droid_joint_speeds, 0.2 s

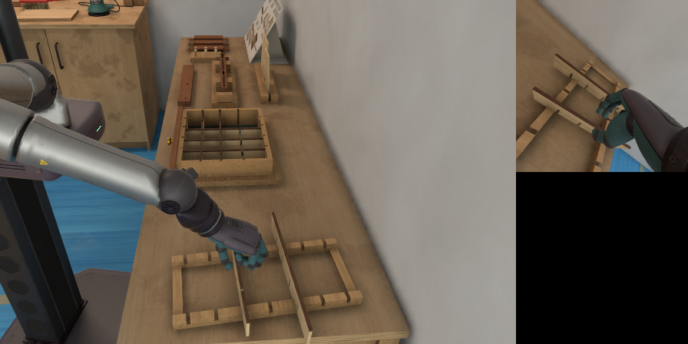R joints 72 72 63 92 -61 27 -14, 573 -212 90, 0 0 -100, 95 30 0, 29, tips 15 25 125, 24 69 125, 6 69 125, -10 40 66, -21 39 59. Torso joints 712. Base. Camera 669 -797 724, -9 82 -57, 99 13 2

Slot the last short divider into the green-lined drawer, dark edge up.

[-0.10, 0.14, -0.18, -0.07, -0.08, -0.16, 0.00, 0.80, -0.004, 0.006, 0.000, 0.000, 0.000, 0.000, 0.000, -0.005, 0.000, 0.000, 0.000, 0.000, 0.000, 0.000, 0.000, 0.000, 0.000, 0.000, 0.00]
